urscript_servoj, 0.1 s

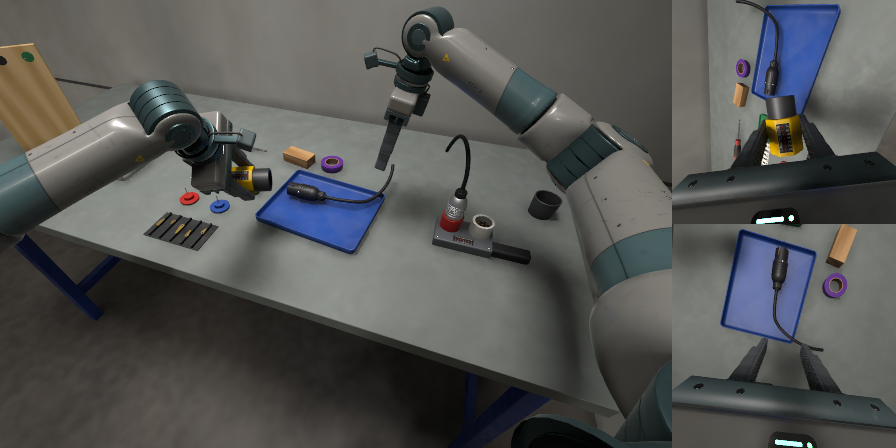R joints 75 47 -55 86 -100 102 -16, 691 -356 976, 12 14 -98, 77 -64 0, 61. L joints 79 19 -73 99 -121 79 146, 710 -43 971, 46 -32 -83, -81 24 -54, 54. Torso joints 657. Camera 134 -30 1385, 67 -25 -70, -34 -94 0
servoj([1.3136, 0.8239, -0.9650, 1.5025, -1.7394, 1.7878, -0.2866]) # right
rq_move(133) # right
servoj([1.3875, 0.3389, -1.2717, 1.7225, -2.1034, 1.3714, 2.5511]) # left
rq_move(147) # left
set_torso([0.657])

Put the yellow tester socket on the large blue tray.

servoj([1.3148, 0.8234, -0.9654, 1.5005, -1.7394, 1.7890, -0.2877]) # right
servoj([1.3903, 0.3336, -1.2717, 1.7157, -2.0942, 1.3778, 2.5495]) # left
rq_move(166) # left
